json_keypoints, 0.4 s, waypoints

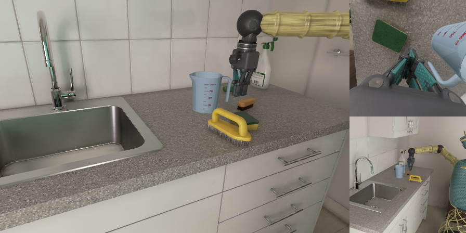R 722 -137 1016, 2 0 -100, 100 2 2, 0. Camera 81 448 1271, 82 -41 -40, -44 -90 3
{"arm": {"points": [719.9, -137.1, 1136.0, 712.0, -136.9, 1015.8, 732.0, -136.5, 1016.2]}}

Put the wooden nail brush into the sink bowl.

{"arm": {"points": [718.8, -167.2, 1130.6, 690.2, -169.0, 1010.1, 751.3, -164.3, 1011.2]}}
